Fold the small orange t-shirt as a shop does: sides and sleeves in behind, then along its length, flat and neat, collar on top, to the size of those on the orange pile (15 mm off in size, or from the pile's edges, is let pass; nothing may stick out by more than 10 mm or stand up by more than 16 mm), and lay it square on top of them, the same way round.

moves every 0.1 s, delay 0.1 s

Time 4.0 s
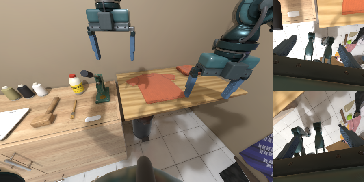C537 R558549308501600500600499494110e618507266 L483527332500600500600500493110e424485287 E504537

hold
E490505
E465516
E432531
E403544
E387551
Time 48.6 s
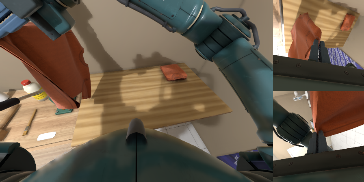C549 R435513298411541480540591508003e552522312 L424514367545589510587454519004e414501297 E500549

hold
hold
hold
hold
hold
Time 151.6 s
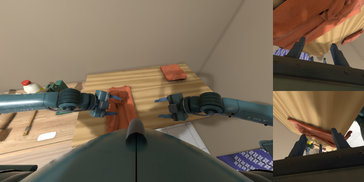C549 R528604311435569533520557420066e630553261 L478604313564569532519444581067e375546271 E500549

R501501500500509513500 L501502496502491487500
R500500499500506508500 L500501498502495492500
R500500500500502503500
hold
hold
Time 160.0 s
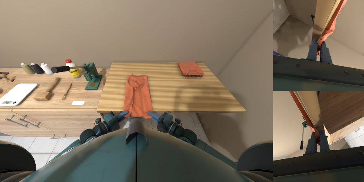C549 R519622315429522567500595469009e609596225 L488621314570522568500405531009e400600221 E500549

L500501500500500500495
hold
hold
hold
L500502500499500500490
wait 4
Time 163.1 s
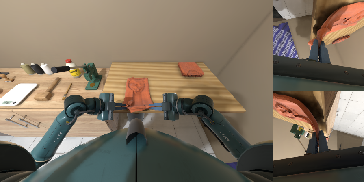C549 R519601313429562534501549413005e605599245 L487600312570562535499451587004e407606245 E500549

R500484498490500500500 L500483498490500500500e507499525
R500483498490500500500 L500483498490500500500
R500482497491500501500 L501482498491500500500
R499483498491500501500 L500482498491500500500
R499484498492499500500 L500484497492500500500
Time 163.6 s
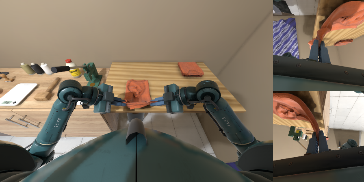C549 R519592311429567522500532405005e604597257 L487591311570567523499468595004e410604258 E500549

R499484498493499500500 L500485498493500499500
R500485497493500500500 L500485498494500499500
R500486498494500500500 L500485498494500500500e498490519
R500485498494500500500 L500485498494500500500e493486519
R500485498494500500500 L500486498495500500500e494487517
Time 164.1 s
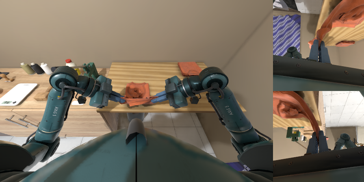C549 R519583310429570513501519402005e603594267 L487582310571569514499481598004e411600269 E500549

R500487498495500500500 L500487498495500500500e496489514
R500489498496500500500 L500488498496500500500e496489513
R500491499 L500491499497500500500e494490509
R500494499498500501500 L500495499e494492506
R500497500 L500497500e496495503
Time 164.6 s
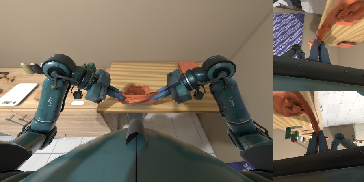C549 R519576309430571508501512401005e601591274 L487576309570571509499488599004e408594276 E500549

Le499498501
L500500500499500500500
hold
hold
R500500498499500500500 L500499498499500500500
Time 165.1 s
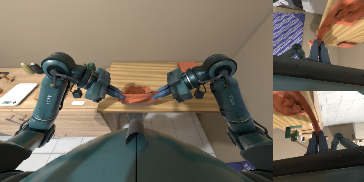C549 R519576309429570507501510401005e601591274 L487575309570571508499490599004e407593277 E500549

R500499496498500500500 L500498497498500500500
R500497494497500499500 L500497495497500500500e497496502
R500495493496500499500 L500496492496500500500e493493503
R500495491495500500500 L500495490495500500500e492492503
R500495490494500501500 L500495490494500500500e494492504
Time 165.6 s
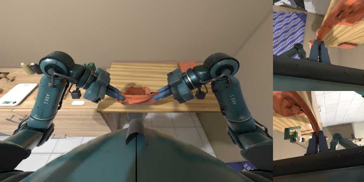C549 R519575307430571504501507400005e601590275 L487574306570571505499493600004e405591278 E500549

R500495490494500500500 L500495491495500500500e496495503
R500495491495500500500 L500495492495500499500
R500496494496500500500 L500496493496500499500
R500498496 L501498496497500500500
L501499498
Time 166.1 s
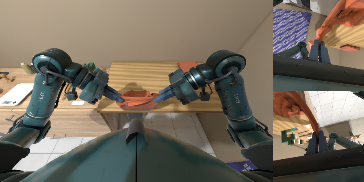C549 R519572302429571498500497400005e601589277 L487572302571571499499502600004e404589279 E500549

hold
hold
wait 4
R500501502499500500500 L500501501
R500503503 L500503503
R499505505499500500500 L500506505499500500500
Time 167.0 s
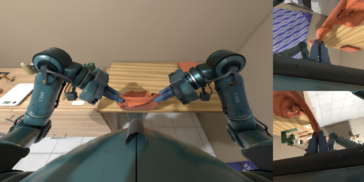C549 R519572302429571497500496400005e601589277 L488572301571571498499503600004e404588280 E500549

R499507507499500500500 L500508507498500500500
R500509509498500500500 L500509509498500500500
R500511511498500500500 L500510510498500500500
R499511512498500500500 L500511511498500500500
R499511512497500500500e494505499 L500511512497500500500
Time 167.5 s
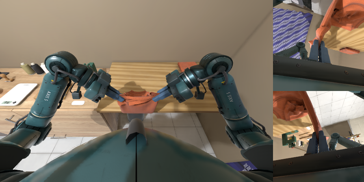C549 R519577307429571495501494400005e600590276 L488576306571571496499506600004e404590278 E500549

R500511512497500500500e494505500 L500511512497500500500
R500511512497500500500 L500510512497500500500
R500510512497500500500 L500509512497500500500
R500509512497501500500 L500509512496500500500
R500508513496501500500 L500509513495500500500
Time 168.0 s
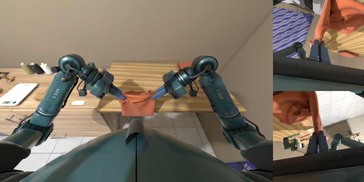C549 R519582314429570491501488401005e598592276 L488582313571570492500512599004e406591278 E500549

R500508514495500500500 L500508514495500500500
R500509515494500500500 L500508515495499500500
R500509515494500499500 L500508515494499500500
R500509515493500499500 L500509515493500500500
R500509515493500500500 L500509515493500500500
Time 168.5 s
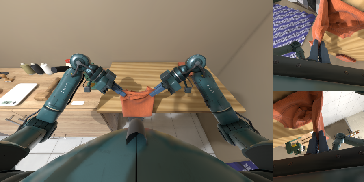C549 R519587321430569484501478402005e595591279 L488587321571569485499522597004e408590281 E500549

R500509515494500500500 L499508514494500500500
R500509513495500500500 L499509513495500500500
R500509513495500500500 L500509513495500500500
R500510512494501500500 L500509512494500500500
R500511512494501500500 L500510512494500500500
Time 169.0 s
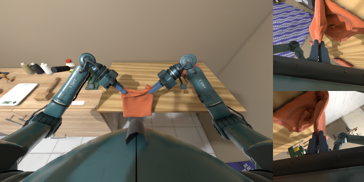C549 R519592329429567476501467406005e591590284 L488591328571567477500533594004e412589285 E500549

R500510512495500499500 L500510512495500500500
R500510512495500499500 L500510512495499500500
R500511511495500500500e499492508 L500511511495499501500
R500511510495500500500e500492508 L500511510495500501500
R501510511495501500500 L500510510495500500500
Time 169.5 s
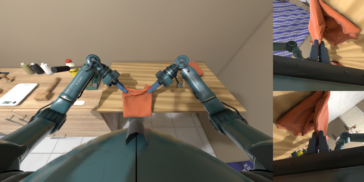C549 R518598335430564469501457409005e588588288 L488597334571564470499542591004e415588288 E500549

R500510510495500500500 L500509510495500500500
R500510509496500500500 L500509510495500500500
R500510509496500500500 L500510509496500500500
R500511509496500500500 L499511508496500500500
R500511509495500499500 L500511509496500500500
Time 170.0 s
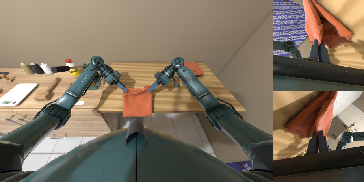C549 R518603341429561464501450413005e585586292 L487603340571561465500550587004e419586292 E500549

R500511508495500499500 L500510509495500500500
R500510508496500500500 L500510508496499500500
R500509507497501500500 L500509507497499500500
R500506505498501500500 L500506505497500500500
R500505503498500500500 L500504503
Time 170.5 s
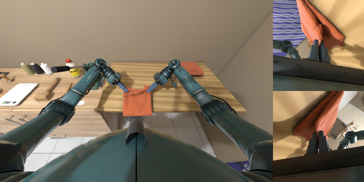C549 R518608345429558460500444417005e580584295 L487608344571558461499556583004e424585295 E500549

hold
hold
L500500500
hold
hold
R501502501 L500501501
